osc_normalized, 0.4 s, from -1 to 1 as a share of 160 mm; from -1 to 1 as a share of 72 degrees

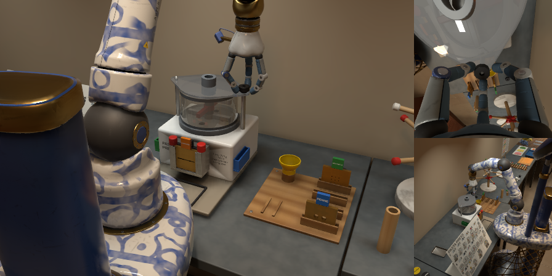R 477 -164 257, 0 1 -100, 51 -86 -1, 34, tips 0 -24 146, 20 16 146, -21 13 145. Base. Camera -509 -299 654, 85 21 -48, 23 -97 -2

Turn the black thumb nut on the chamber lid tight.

[-0.002, 0.000, 0.002, -0.001, -0.002, 0.577, 0.53, 0.000, -0.007, 0.003, 0.011, 0.006, 0.008, 0.011, -0.013, 0.006, 0.000, 0.000, 0.000]
